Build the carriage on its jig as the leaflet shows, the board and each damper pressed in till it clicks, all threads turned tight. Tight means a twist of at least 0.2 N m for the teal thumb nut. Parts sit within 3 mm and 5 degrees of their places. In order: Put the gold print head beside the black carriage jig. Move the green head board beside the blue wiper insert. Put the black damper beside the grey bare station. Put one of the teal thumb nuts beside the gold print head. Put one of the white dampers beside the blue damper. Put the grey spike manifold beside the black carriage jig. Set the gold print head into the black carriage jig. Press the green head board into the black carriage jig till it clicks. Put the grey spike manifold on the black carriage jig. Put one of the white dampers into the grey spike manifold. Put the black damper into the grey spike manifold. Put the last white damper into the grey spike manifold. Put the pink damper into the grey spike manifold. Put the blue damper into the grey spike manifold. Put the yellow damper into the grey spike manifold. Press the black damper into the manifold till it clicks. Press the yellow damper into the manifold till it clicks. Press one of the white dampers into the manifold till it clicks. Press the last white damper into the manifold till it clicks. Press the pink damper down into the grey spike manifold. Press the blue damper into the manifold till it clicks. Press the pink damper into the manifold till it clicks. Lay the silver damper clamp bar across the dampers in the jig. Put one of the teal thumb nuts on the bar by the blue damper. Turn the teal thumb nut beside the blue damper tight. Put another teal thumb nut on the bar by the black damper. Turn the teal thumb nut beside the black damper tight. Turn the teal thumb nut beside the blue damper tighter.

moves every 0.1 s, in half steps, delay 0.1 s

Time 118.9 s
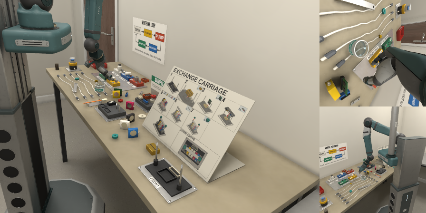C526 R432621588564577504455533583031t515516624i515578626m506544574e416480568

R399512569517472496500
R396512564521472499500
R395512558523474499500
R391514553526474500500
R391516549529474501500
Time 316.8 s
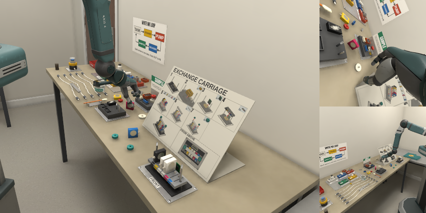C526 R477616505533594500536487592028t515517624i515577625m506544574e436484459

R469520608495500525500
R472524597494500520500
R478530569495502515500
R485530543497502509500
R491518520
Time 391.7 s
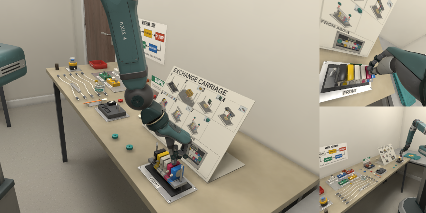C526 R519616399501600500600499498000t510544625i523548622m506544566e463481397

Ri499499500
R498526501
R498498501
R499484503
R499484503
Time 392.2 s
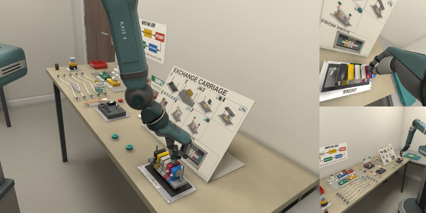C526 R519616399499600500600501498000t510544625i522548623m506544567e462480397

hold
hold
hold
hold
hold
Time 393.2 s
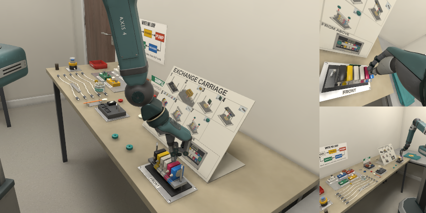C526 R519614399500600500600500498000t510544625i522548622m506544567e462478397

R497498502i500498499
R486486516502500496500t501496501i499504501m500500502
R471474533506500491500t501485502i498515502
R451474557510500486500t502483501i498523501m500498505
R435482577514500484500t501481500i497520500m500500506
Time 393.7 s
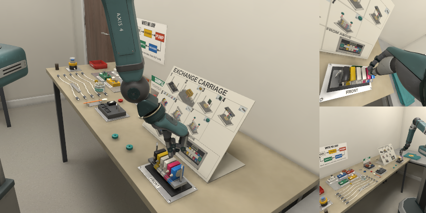C526 R516611403503600502600497498000t510540626i521552623m506544568e460475399

R426492588518498484500t502488499i498512500m500500505
R425496594520496483500i498505501
R423500595521492484500i498502501
R422504597522490486500t501499500
R424506596523488488500t501499499
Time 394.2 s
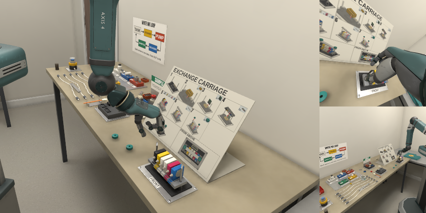C526 R498608426518597518598482499022t513522626i517572624m506544574e459475412

R425506598524486489500
R427508597525484491500t501500499
R427510597525482494500i499500501
R427510597524482497500t502500500
R427510597523480499500t501500500
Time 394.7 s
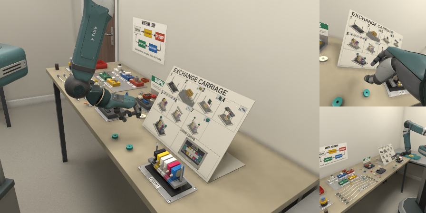C526 R476609454522587543596472508022t514522625i516573625m506544574e456488438

R428510596522478500500
R429510598521478503500
R429512598520478506500
R429512598519478507500
R431512596516478506500
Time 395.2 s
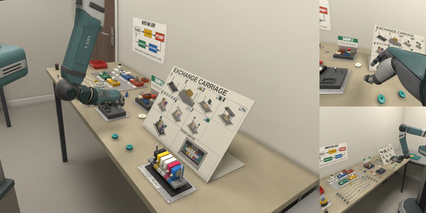C526 R459612478512578561594471520022t515521625i516573625m506544574e446496455

R431512596514478507500
R432512598512478511500
R431514599510480512500
R429512598509480511500
R431512596506480510500
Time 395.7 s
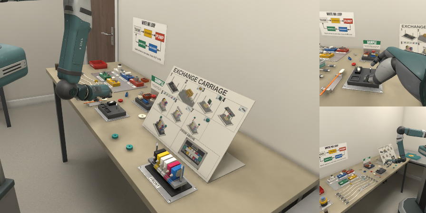C526 R440615504492570571591475535022t515521625i516573625m506544574e429501470

R432512598505482511500
R432514598505484511500
R432514598503484512500
R432514598500484512500
R432512598499486510500
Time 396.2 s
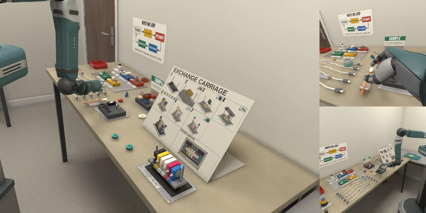C526 R422619531473565571586483548022t515521625i516573625m506544574e413504478

R433514595499486510500
R434514597498488511500
R434514597495490510500
R434518597495490510500
R436520596497490509500
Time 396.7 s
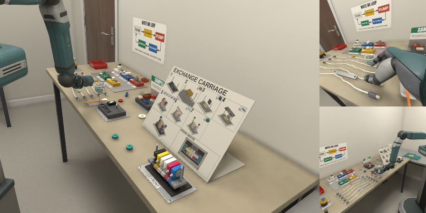C526 R403622557458562566581492559022t515521625i516573625m506544574e399509482

R440524588495492508500
R448528578495494508500
R465532556496496505500
R481532534
R494520513
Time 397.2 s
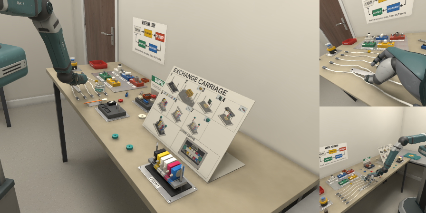C526 R386630580449561560576501565022t515521625i516573625m506544574e390526483

R499506503500500500500
R503500501
hold
R503502501t500506500i499495500
R504510502
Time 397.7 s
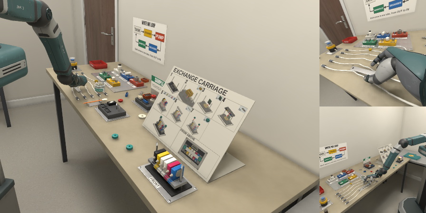C526 R386632581449561560576501565022t515521625i516573625m506544574e390528483

R505518504499500498500i500495500
R504522502t500505500i500494500
R503518501t500505500
R502512499t500505500i500495500
R502508499t500505500i500494500
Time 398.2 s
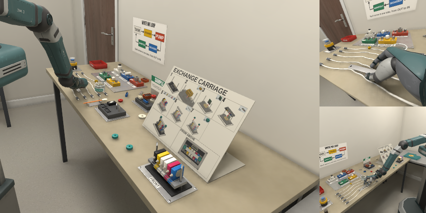C526 R387636582449562559576500565011t515529625i515566626m506544574e390532482

Rt500505500i501494500
R500504500t499501500i500496500
R500504500t500505498i501495498m500500499
Rt500510497i501491497m500500497
Rt500513496i502488496
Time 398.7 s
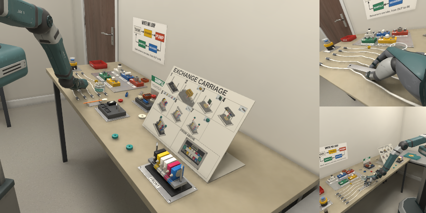C526 R387637582449562560576500565006t516532625i516561626m506544574e390534482

Rt500513496i502489496m500500497
Rt500513496i502488496m500500497
Rm500500497
R500502500498498497500m500500497
R499500503482488483500
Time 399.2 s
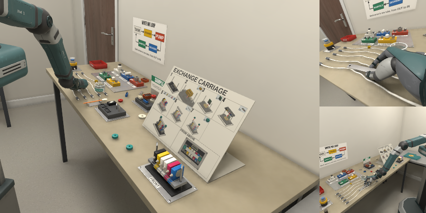C526 R387637582449562559576500565005t516533624i516561625m506544569e390534482

R499496506468478468500m500500497
R497496507464470462500t499511497i501490497m500500497
R497498507466464462500t498507498i500494498m500500497
R497498507472464463500m500501498
R496500505477462465500t498508498i501493498
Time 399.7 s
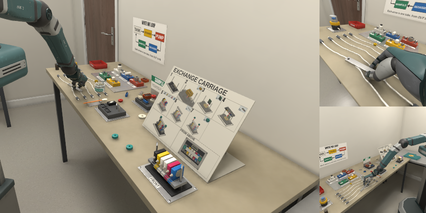C526 R387636582461588528558500581005t517533625i515561625m506544565e390528483

R496502505482462469500t498509497i501492498m500500499
R495502503486464471500t498510497i502490497m500500499
R495502503489462472500t498512497i502489497
R493502504492462472500t498513496i502488496m500500499
R495502503494462473500
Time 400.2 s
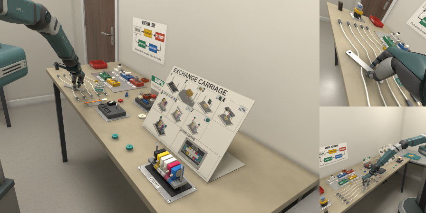C526 R386636583485599503523501597005t517533625i516561625m506545563e388531482

R494502502497462473500t498512496
R494502502500464474500
R493504500500464474500
R493504500502462473500
R494504499504462473500
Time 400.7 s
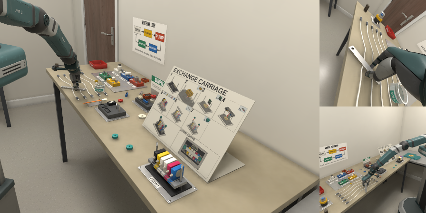C526 R386636583507600500492500600005t517533624i515561625m506545563e387533482

R495504496506462472500
R495506496508462471500
R495506496512464471500
R497506495514464470500
R497508495517462468500
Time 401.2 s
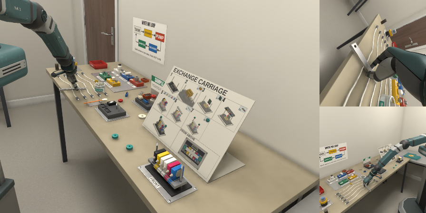C526 R385636582533593517455500589005t515534624i515561625m506545563e385528483

R497508495520466468500
R498506497513478480500
hold
hold
hold
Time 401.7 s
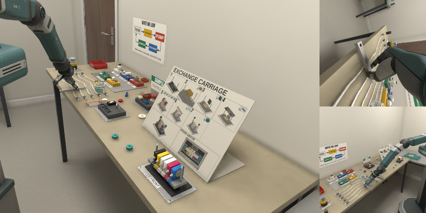C526 R385637582543585531441500581005t515533624i515561625m506545563e384527483

Rt500506498i501494498
R500502500t501500500i500499500
R500500500t500498500i500502500
R500498500t500496500i500505500
R500494500t500491500i500510500m500500502
R499484498501502502500t500491500i500509500m500499505
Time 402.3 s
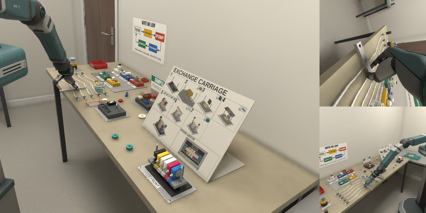C526 R385636582543585531441500581010t515530624i515564625m506545563e384526483

R492470495497506507500t501494500i500505500m500500506
R483462492493510512500m500500506
R479480490490510514500m500500506
R482502490491510513500m500499505
R490510495495506508500
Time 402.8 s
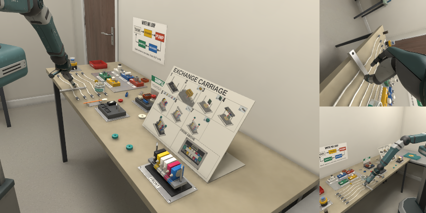C526 R382631580538589524446500584021t515523624i515571625m506544572e382519484

hold
R500500500
hold
R500502500t500505500i500496500
R502510499501496497500
R502518499503494493500
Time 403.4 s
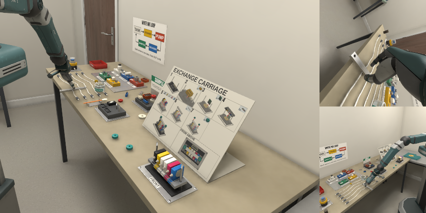C526 R381632579536590523448500585017t516524624i516570625m506543574e382520484

R502520499t500504500i500496500
R500518500501498497500t500504500i500496500
R500512500i500496500
R500508500t500504500i500496500
Rt500504500i500496500
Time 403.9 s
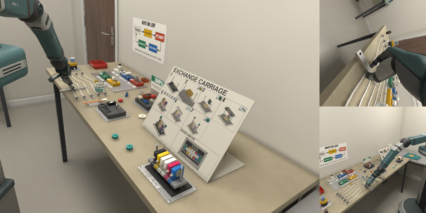C526 R381636579538589525445500584009t515530624i516564625m506543574e382524483

Rt500504500i500495500
Rt500505500i500495500
Rt500503499i500497499
Rt501508497i501493497m500500498
Rt502512496i502489496m500500497
Ri502488496
R501494497t501512496i502488496m500500497
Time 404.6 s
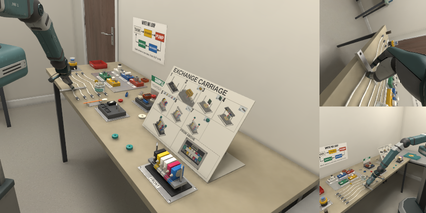C526 R381636580538589525445500584005t515533624i515562625m507543572e382524483

R502482496m500500497
R506466491t501510497i502490497m500500497
R518458479500502500500t501506498i501493498m500500497
R534458457500506500500t501505499i501494499m500500497
R550462437498508501500t501507498i501493498m500500497
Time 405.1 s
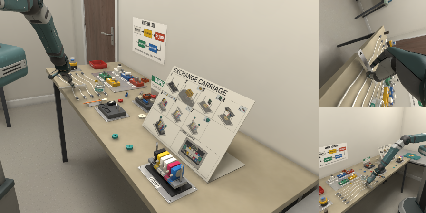C526 R384629576539589525446500584005t515533624i516561625m507544568e384511484

R560470426498510501500t500509498i501491498m500500497
R564476421500512500500t500510497i501490497
R566480417500512500500t501511497i502489497m500501498
R567482416498514501500t501513496i502488496
R567484416497514499500
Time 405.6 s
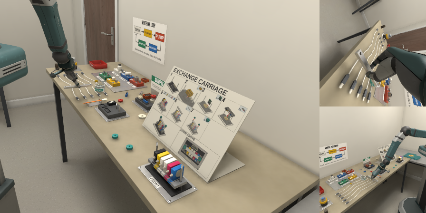C526 R397623557540589521454500589005t515533624i516561625m507544564e390496481

R569486418497514499500m500501499
R569486418500516500500
R569486418500516500500
R569486418499516498500
R569488418497518499500
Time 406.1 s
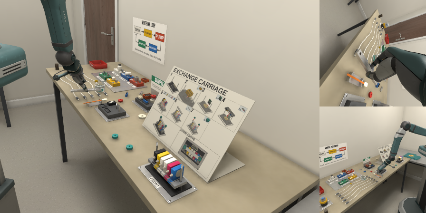C526 R416618533543589515468500595005t515533624i516561625m507545563e403484475

R567488416498520501500
R569488418500520500500
R569488418499520498500
R570488417499520498500
R569488415500522500500
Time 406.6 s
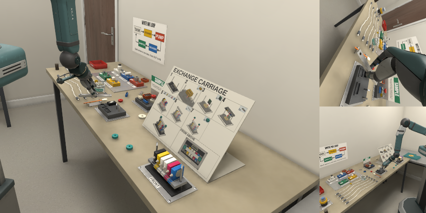C526 R432615512544589507483500599005t515533624i516561625m507545563e413479470

R569488415500524500500
R570490417498524501500
R570490417498526501500
R569490418500526500500
R569490415499526498500
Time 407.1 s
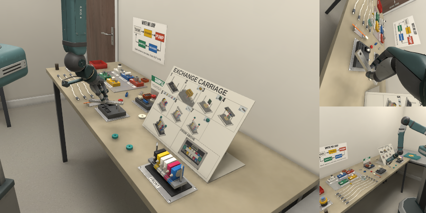C526 R449612490544590497506500600005t515533624i516561625m507545563e427475461

R568490414499528498500
R569488415500528500500
R569490415500528500500
R569490415500528500500
R569490415500528500500
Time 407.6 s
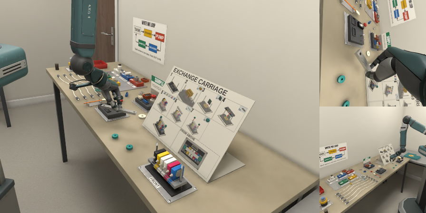C526 R469609465542590485534500594005t515533624i516561625m507545563e442472444

R568490414500528500500t502512497
R568490414500528500500
R570490412500528500500
R570492412500528500500
R568492414500528500500
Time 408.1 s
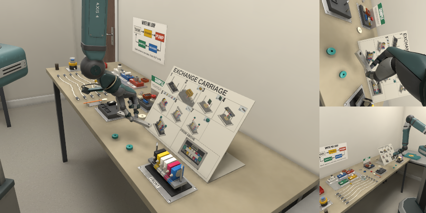C526 R485607445536590476555500583005t516533624i516561625m507545563e450470430

R566492415500526500500
R568492414500526500500
R568492414500524500500
R566494415499524498500
R562498420499522498500
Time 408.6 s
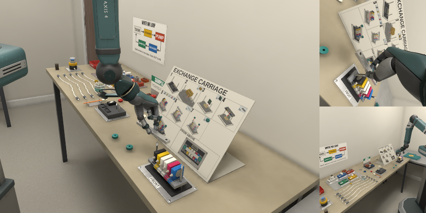C526 R502605422529590468574500567005t516533624i516561625m507545563e455469414

R553502428500518500500
R538512447500512500500
R523518469500508500500
R512512485
hold
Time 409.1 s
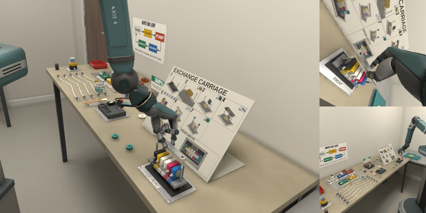C526 R514607407524590465583500556005t516533624i516561625m507545563e459473404

R499500498
hold
hold
hold
R497500499499500498500
